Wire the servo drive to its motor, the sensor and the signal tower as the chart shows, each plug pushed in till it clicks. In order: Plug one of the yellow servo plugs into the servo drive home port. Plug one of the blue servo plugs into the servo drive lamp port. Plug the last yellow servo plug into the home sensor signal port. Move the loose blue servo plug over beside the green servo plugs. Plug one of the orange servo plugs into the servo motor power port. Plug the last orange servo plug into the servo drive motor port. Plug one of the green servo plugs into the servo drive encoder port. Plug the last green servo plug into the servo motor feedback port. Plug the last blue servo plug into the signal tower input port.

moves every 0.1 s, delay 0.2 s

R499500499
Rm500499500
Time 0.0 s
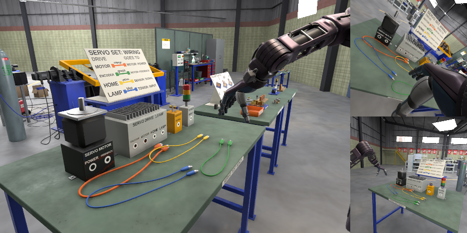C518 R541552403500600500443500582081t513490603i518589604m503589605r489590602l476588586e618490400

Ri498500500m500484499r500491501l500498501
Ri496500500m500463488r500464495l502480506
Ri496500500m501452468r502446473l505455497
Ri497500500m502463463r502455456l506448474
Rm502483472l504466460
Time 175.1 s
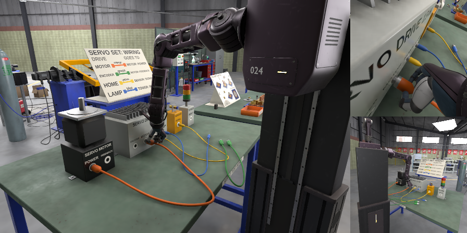C518 R469612487456589488552536577011t515522591i515553593m505538553r492536547l482535543e491500473

R493498502501502500500
R492498502501502500500
R491499502
R490499503500501500500
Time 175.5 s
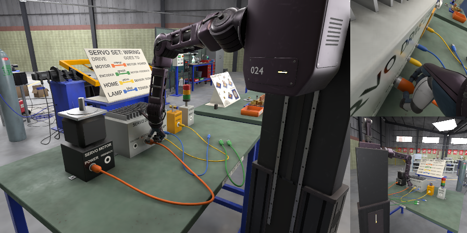C518 R468611488456589490555536575011t514522591i515554593m505538553r492536547l482535543e491500472

R489499504
hold
R492498502501500501500
hold
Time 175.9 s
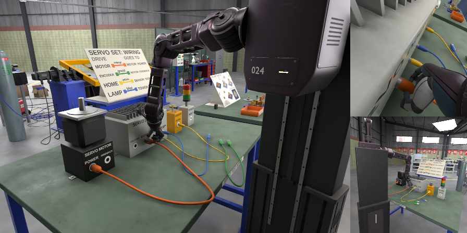C518 R467611489456589490557536574010t511523591i515554593m505538553r492536547l482535543e490501472

hold
hold
R497499500500498500500
R500499499500497500500
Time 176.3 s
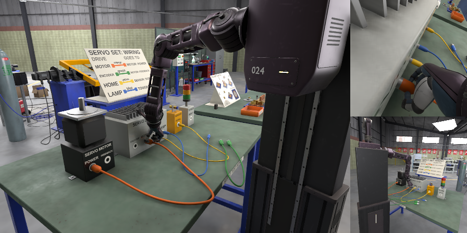C518 R467611489456589491557536574010t511524590i514555593m505538553r492536547l482535543e490501472

R503500498500496500500
R505500497500496500500
hold
R503499498500498500500
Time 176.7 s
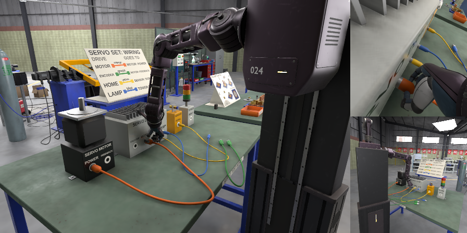C518 R467611488456589489554536576010t513523591i515554593m505538553r492536547l482535543e490500472

R501499499
R499499501t501517492i503480489
R498499501t500506498i501492497
Rt500499500i500501500
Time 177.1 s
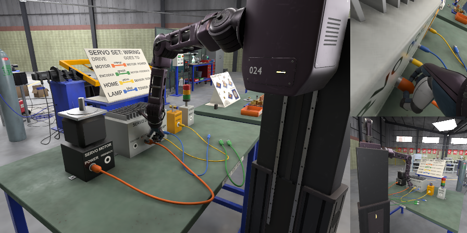C518 R467612488456589488553536577010t514523591i515554593m505538553r492536547l482535543e491500473

R499500500t500496501i500503500
Rt500495500i500504499
Rt499490500i499511498m500499504r500499503l500500501
Rt500491499i498509498m500500505l500498505
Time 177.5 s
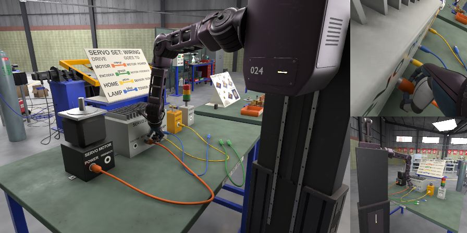C518 R467611489456589488552536577014t513520592i515557593m505538553r492536547l482535543e491500472

Rt501497499i499505499m500500505r500498506
Rt501501499m500500505r500499503l500499502
Ri500499500m500500504l501500501
Rm500500503r500500502l501500501
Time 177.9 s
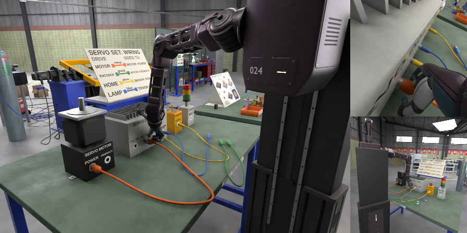C518 R467612489456589488552536577027t513512591i514566591m505537558r492534551l482533547e491500472

Rm500500502
Rm500500502
Rm500500502r500500502l500500502
hold
Rm500500502
R501496498r500500501
R503490497
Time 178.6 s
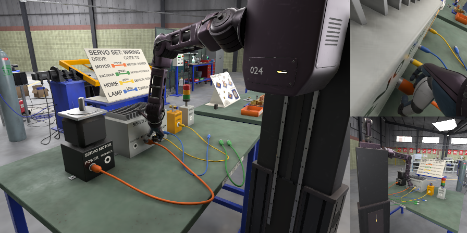C518 R467611489456589488552536577024t513514590i514565591m505537562r492534555l482533550e491500472

R507483494
R513476491m500500499
R518476487
R520480486
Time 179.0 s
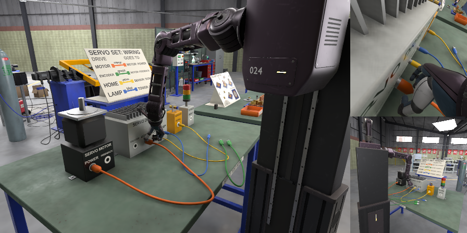C518 R469607488456589488553536577024t513514590i514565591m505537564r492534556l482533550e493495475

R515488489
R508494494
hold
hold
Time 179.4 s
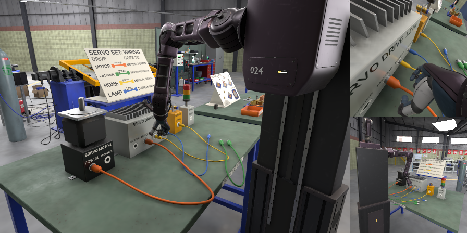C518 R475600483456589488552536577024t513514590i514565591m505537563r492534556l482533550e497489477

hold
hold
B497499500
B487495500
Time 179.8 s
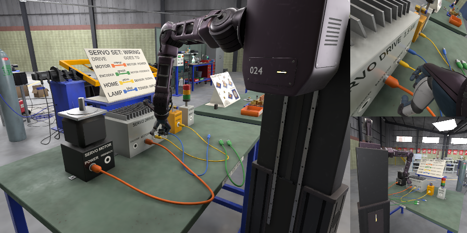C518 R475600483456589488553536577024t513514590i514565591m505537563r492534556l482533550e497489477

R501500499 B474490500
B461486500
B451483500
R503499502 B445481500
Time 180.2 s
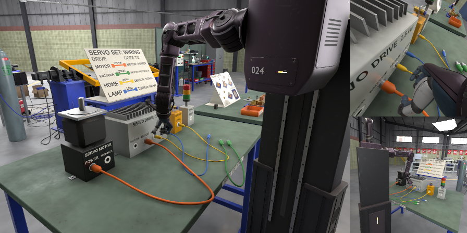C518 R479600489457589488553536577024t513514590i514565591m505537563r492534556l482533550e500489482

B444480500
B449481500
R499499497501500500500 B456483500
B465487500
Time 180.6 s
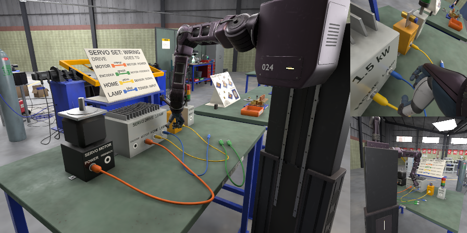C518 R496600512456589488552536577024t513514590i514565591m505537563r492534556l482533550e517489506

B478493500
hold
hold
hold
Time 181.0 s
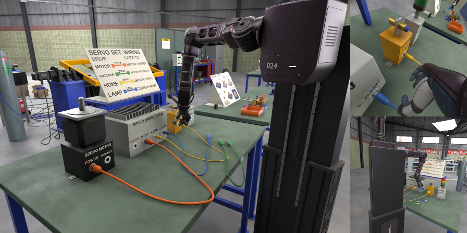C518 R502600521456589488552536577024t513514590i514565591m505537563r492534556l482533550e523489514

hold
hold
hold
hold
